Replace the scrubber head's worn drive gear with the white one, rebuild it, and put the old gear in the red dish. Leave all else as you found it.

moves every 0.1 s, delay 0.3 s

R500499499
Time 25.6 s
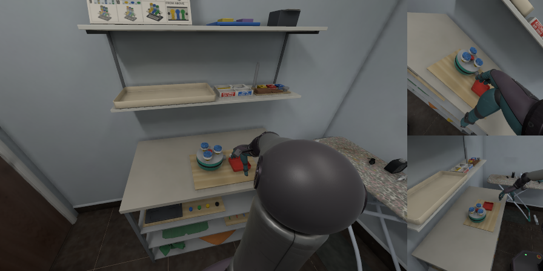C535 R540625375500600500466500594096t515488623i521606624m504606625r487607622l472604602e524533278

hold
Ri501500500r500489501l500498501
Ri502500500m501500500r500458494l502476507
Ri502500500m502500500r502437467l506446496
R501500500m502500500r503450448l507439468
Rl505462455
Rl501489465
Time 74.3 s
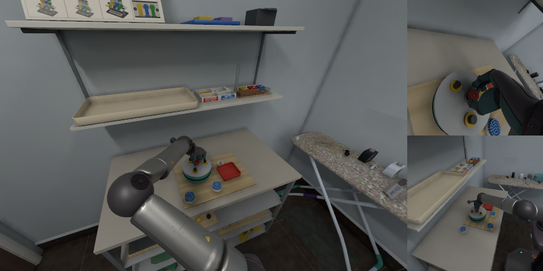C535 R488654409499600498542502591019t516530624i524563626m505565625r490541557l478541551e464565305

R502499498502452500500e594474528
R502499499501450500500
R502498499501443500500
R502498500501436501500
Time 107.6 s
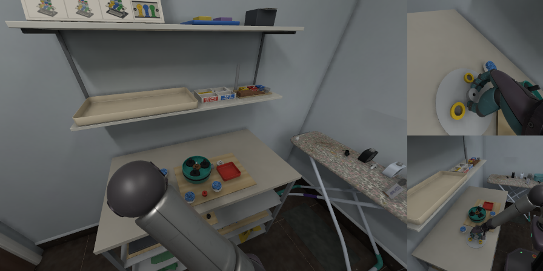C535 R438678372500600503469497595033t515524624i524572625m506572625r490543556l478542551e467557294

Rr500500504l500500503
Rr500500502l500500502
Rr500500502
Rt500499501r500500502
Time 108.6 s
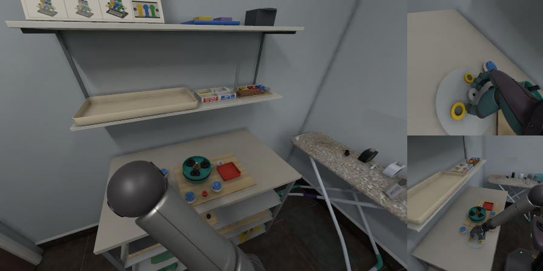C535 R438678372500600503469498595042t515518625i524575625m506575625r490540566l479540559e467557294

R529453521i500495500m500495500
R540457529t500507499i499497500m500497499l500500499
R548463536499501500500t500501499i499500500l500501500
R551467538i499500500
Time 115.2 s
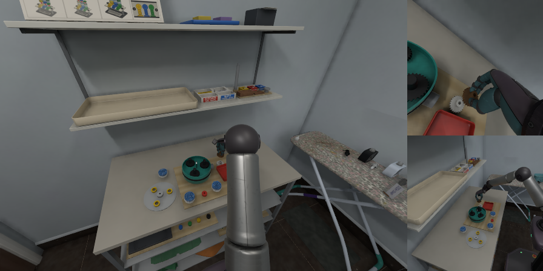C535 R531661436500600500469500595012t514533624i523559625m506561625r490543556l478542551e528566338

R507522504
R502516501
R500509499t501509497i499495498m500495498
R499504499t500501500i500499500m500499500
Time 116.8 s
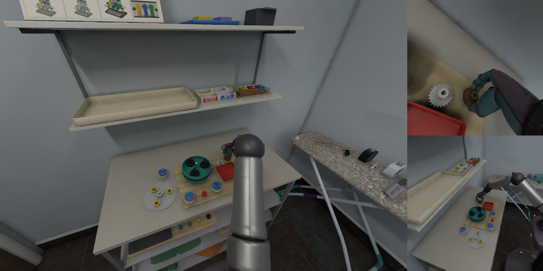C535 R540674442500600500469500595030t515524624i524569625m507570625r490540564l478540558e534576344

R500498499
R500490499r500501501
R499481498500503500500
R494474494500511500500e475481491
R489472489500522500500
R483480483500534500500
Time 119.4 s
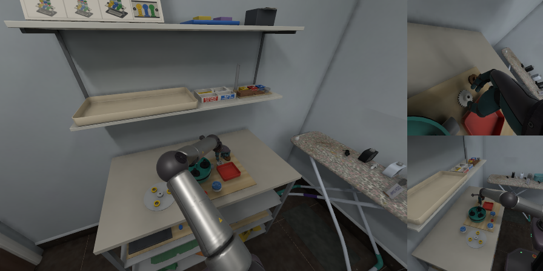C535 R526666429500600500568500573030t515524624i524569625m507570625r490540566l478539559e473584332

R500515499
R500510499
R501505499
hold
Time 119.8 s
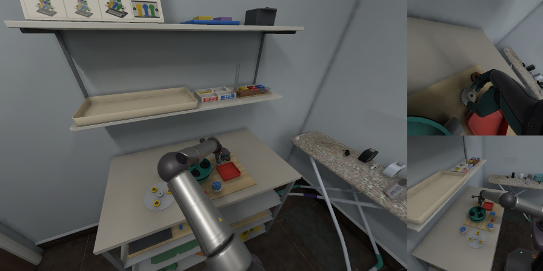C535 R526673429500600500568500573030t515524624i524569625m507570625r490540566l478539559e473586334

hold
Rt500505500i500495500m500494500
Rt500502500i500498500m500499500
Rt501508499i500497500m500496499r500500498l501500499
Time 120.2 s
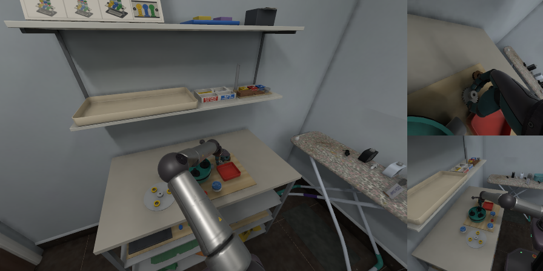C535 R526674429500600500568500573030t515524624i524569625m507570625r490540566l478539559e473587334

Rt500503500i500496500m500495500r500499500l501500500
Rm500496500r500500501
Rt499502501i500496501m500496501r500500501
Ri500496500m500495500
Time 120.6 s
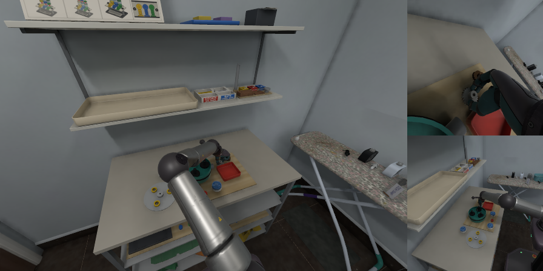C535 R526674429500600500568500573019t516530624i524565625m507565625r490540565l479539559e473587334

Rt500504500i500496500
R501500499t501505499i500497499m500498499r500500499
Rt502514495i499494498m499495497r500500497l500500498
Rt502521492i498491496m499492495
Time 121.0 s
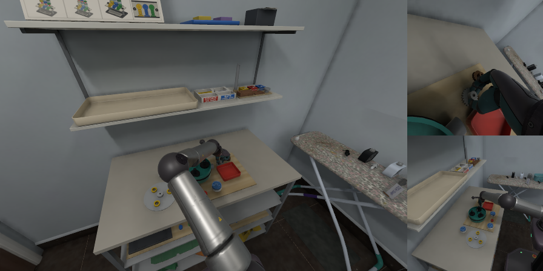C535 R526674429500600500568500573015t515530625i524560626m507560626r490540566l479539559e473587334

Rt502517494i498492497m499493497r500500497l500500497
Rt501512496i499493498m500495498r500500497
Rr500500497l501501498
Rr500500497l501501498
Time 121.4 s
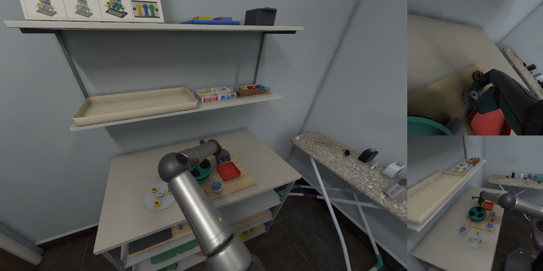C535 R526674429500600500568500573011t515534624i524560625m506560625r490540563l479539557e473587334

Rr500500497l500501498
hold
Rr500501497l500500498
hold
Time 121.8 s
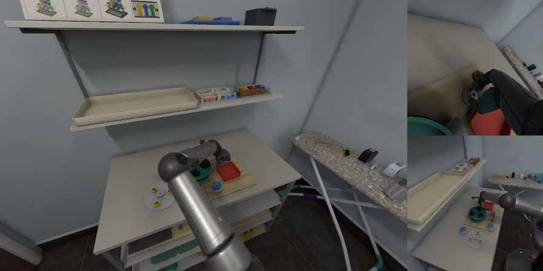C535 R526674429500600500568500573012t515533624i524560625m506560625r490540559l479541554e473587334

R500494499i498493497l500501498e498501499
R500484499e498496496
R499469498500498500500r499501499e500485492
R496454497500495500500e503472486
R487446492500486500500e508456478
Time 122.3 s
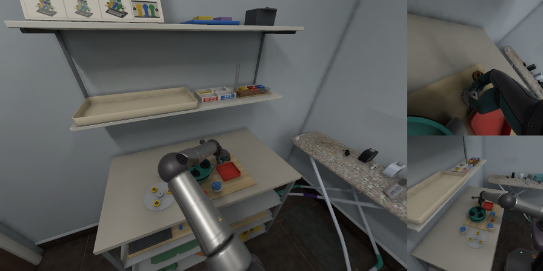C535 R526674429500600500568500573012t515533624i524560625m506560625r491541557l478541552e473587334

R474445485500474500500r500502499e516441468
R460451477500463501500
R450459471500456501500
R444469468500453500500
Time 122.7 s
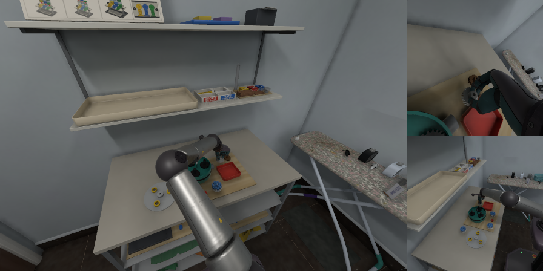C535 R523658427500600500558500581012t515533624i524560625m506560625r490542556l478542551e475575327

R440479466500453500500t502515495i498492497m500494497
R440488467500455500500t502517494i498491497m500493497
R446493470500461500500t502519493i498490496m500492496
R458496477501469500500i498490497
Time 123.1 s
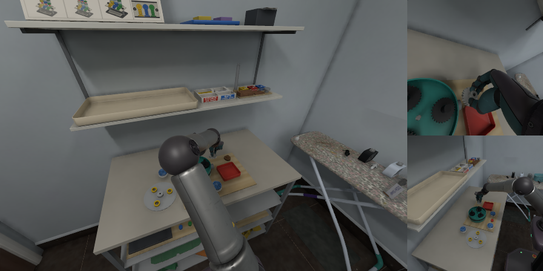C535 R508647419500600500519500598012t515533624i524560625m506560625r490543556l478542551e488553315

R471499483500478501500
R483501490500487501500t501515495i499491497m499493497
Rt501511497i499492498m500494498
hold
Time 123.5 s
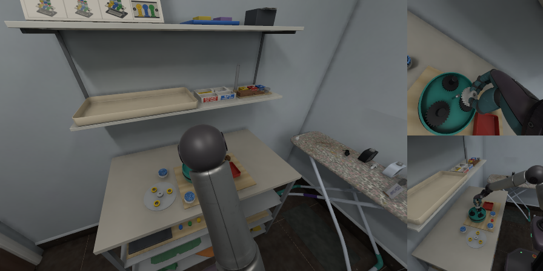C535 R491645411501600500477500597011t515534623i523561625m506560625r490543556l478542551e500546310

hold
Rt502513496
hold
hold
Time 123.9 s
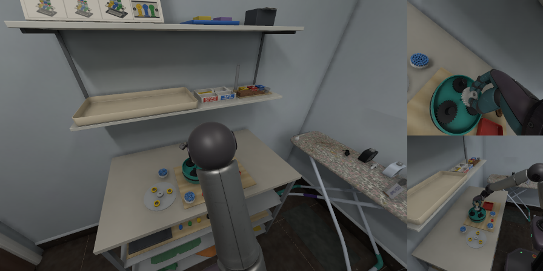C535 R488646409500600500469500595012t515533624i524560625m507560625r490543556l478542551e501545310

hold
hold
hold
R501503499501500500500
R501507498502500501500
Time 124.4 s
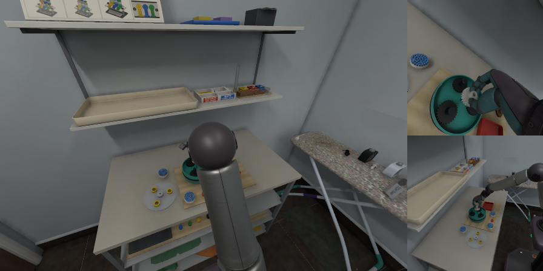C535 R488646409500600500469500595012t515533624i524560626m507560625r490543556l478542551e501545310

R501511498
R501511499
hold
R500504499
hold
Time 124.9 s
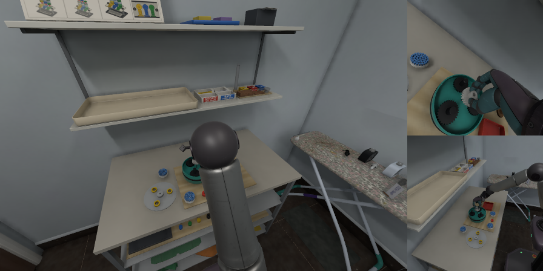C535 R488648409499600502469498595012t515533624i524560626m507560625r490543556l478542551e503545311

hold
hold
R501508500e499503506
R501518500e502506511
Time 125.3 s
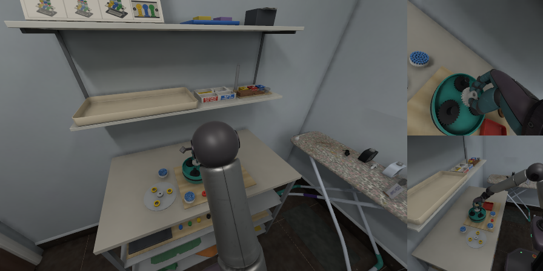C535 R488650409499600502469498595012t515533624i524560626m507560625r490543556l478542551e503546312

R501526499e505509517
R501528499e508509518
R501522499e507508515
R501515499t501510497i499495498m499496498e506506510
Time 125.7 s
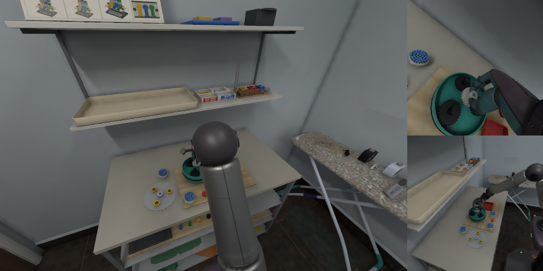C535 R488654409499600502469498595012t515533624i524560626m507560625r490543556l478542551e504547315

R501508499t500503499i500498499m500499499e503504506
Rt500499500i500501500m500501500e502502503
Rt500497500i500503500m501503500
Rt500495500i500505500m500505500
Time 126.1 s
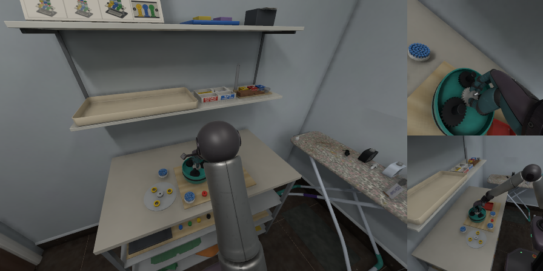C535 R488660409499600502469498595013t515532624i524561625m506561625r490543556l478542551e506549318

Rt500492500i500509500m500509500r500498504l501498502
Rt500495500m500507500l501497503
Ri500504500m500503500r500498507l500498506
Rr500500504
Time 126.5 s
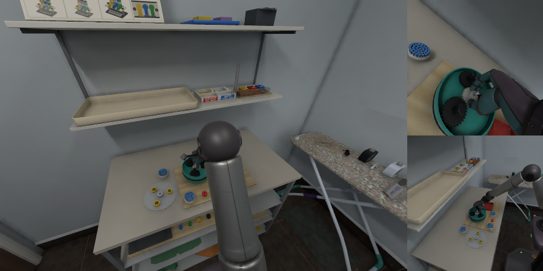C535 R488661409499600502469498595024t515527624i524566625m507566625r490543556l478541552e506549319

Ri500499500r500500502l500500503
Rr500500502l501500502
hold
Rr500500502l500500502
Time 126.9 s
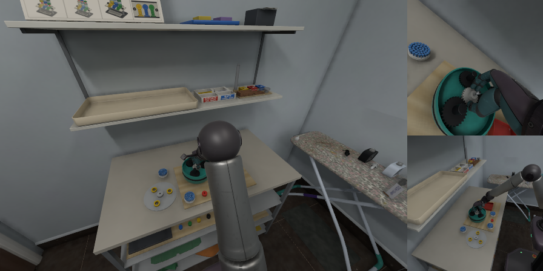C535 R488661409499600502469498595030t514525624i524569625m507569625r490541563l479539558e506549319

Rr500500502l500500501
hold
R501494499t501494501i500506500m500506501r500499501
R501484499
R500469499t500495500
R499453498500499500500m500501500
R493450493
R483459486500499500500
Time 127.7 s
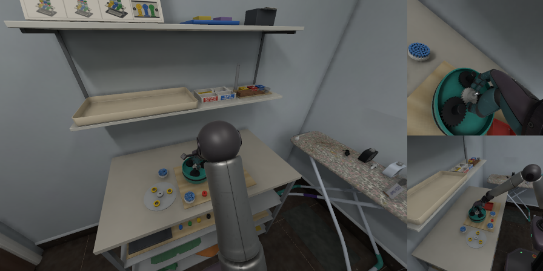C535 R488658409499600502469498595040t515520625i524574626m507574626r490540566l479539559e505548316

R470478476500499500500
R458499467500498500500e479495475
R451514461499497499500
R447523459
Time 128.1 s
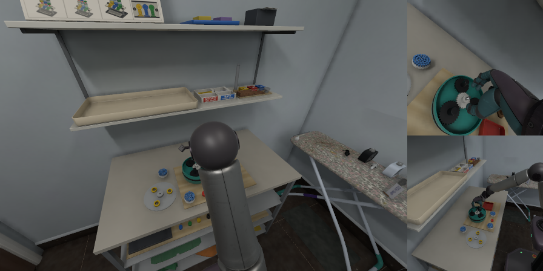C535 R484644407499600502469498595041t515519624i524575625m507575626r490540566l479539559e501543306

R447529459499497499500
R448533459499497500500
R450535460500497500500
R451537461500497500500
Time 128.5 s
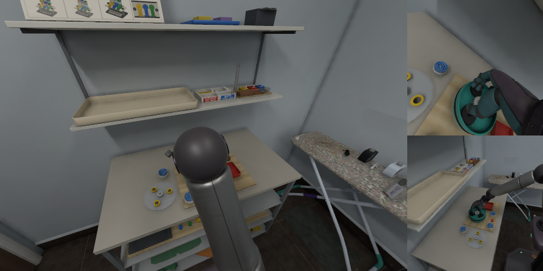C535 R469648395500600501466499594041t515519624i524575625m507575626r490540566l479539559e492543300

R453537463500497500500
R455536465
R463531470499498500500
R472523478
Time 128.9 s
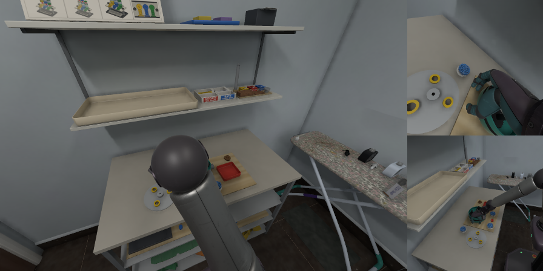C535 R452659383500600501463499593041t515519624i524575625m507575626r490540566l479539559e483547297

R483514486
hold
hold
hold
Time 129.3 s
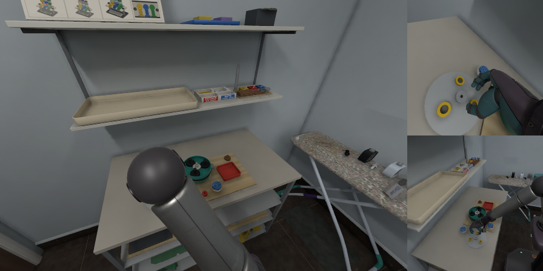C535 R440669374500600500461500592041t515518624i524575625m507575626r490540566l479539559e475551296

hold
hold
hold
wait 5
R502499499
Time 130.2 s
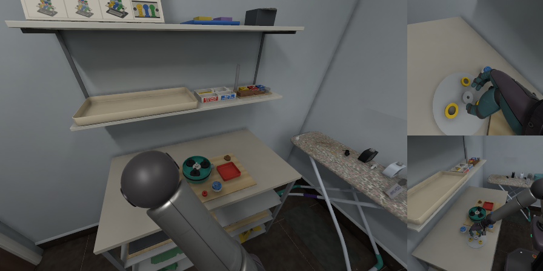C535 R439670373500600500461500592041t515518624i524575625m507575626r490540566l479539559e474552295

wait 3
R502506499500501500500
R502512499500503500500
R502517499
R501517499
R501514499
R501510499
